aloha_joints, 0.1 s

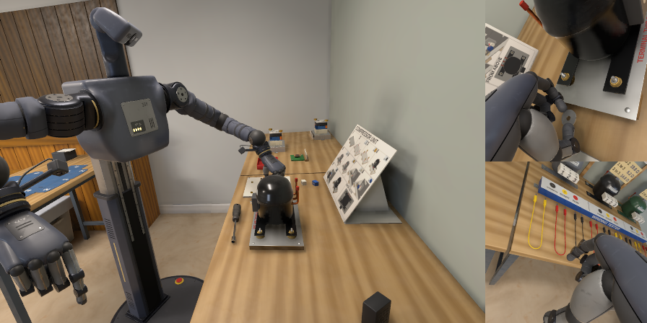R joints 70 102 -81 116 76 -44 21, 430 -480 232, 0 0 -100, 100 0 0, 55, tips 15 -1 124, 15 94 125, 6 43 74, -10 40 66, -21 39 59. L joints 7 61 -27 111 51 -48 9, 468 309 67, -1 0 -100, -91 41 0, 8, tips 18 -30 106, 18 -63 108, 6 -44 67, -10 -41 60, -21 -40 54. Torso joints 766. Base. Camera 873 -628 538, -48 82 -32, 88 48 -8
[0.118, 1.067, -0.464, 1.935, 0.892, -0.841, 0.162, 0.08, 0.018, -0.030, 0.106, 0.018, -0.063, 0.108, 0.006, -0.044, 0.067, -0.010, -0.041, 0.060, -0.021, -0.040, 0.054, 1.230, 1.776, -1.415, 2.022, 1.333, -0.760, 0.369, 0.57, 0.015, -0.001, 0.124, 0.015, 0.094, 0.125, 0.006, 0.043, 0.074, -0.010, 0.040, 0.066, -0.021, 0.039, 0.059, 0.766, 0.000, 0.000, 0.000]

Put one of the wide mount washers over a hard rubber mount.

[0.268, 0.910, -0.509, 1.852, 0.788, -0.962, 0.216, 0.06, 0.018, -0.031, 0.106, 0.019, -0.060, 0.107, 0.006, -0.044, 0.067, -0.010, -0.042, 0.059, -0.021, -0.040, 0.054, 1.230, 1.777, -1.416, 2.022, 1.334, -0.759, 0.369, 0.57, 0.015, -0.001, 0.124, 0.014, 0.095, 0.125, 0.006, 0.044, 0.074, -0.010, 0.040, 0.066, -0.021, 0.039, 0.059, 0.766, 0.000, 0.000, 0.000]
